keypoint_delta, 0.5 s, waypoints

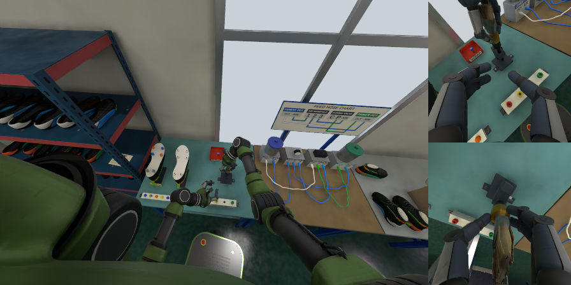R 90 847 433, 1 100 0, 89 -1 46, 25, tips 0 -22 145, 12 20 147, -12 20 146. L -1 812 299, 47 57 67, 62 32 -71, 29, tips 0 24 146, 12 -22 146, -12 -22 146. Base. Camera 1023, 0 79 61, 100 0 0

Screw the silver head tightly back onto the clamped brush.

R501499500515500543479501459t500517494i500487496m500490497 L501499500502504497495501503t500500500i500499500m500500500 B499500500
